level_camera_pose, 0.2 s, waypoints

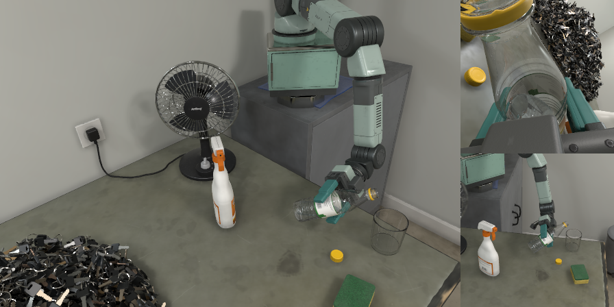R 200 616 649, -67 22 -71, -46 -87 17, 61. Camera 716, -4 55 83, 100 8 0
R550654412433522429454413517061

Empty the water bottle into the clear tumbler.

R553654409433520429459410514057
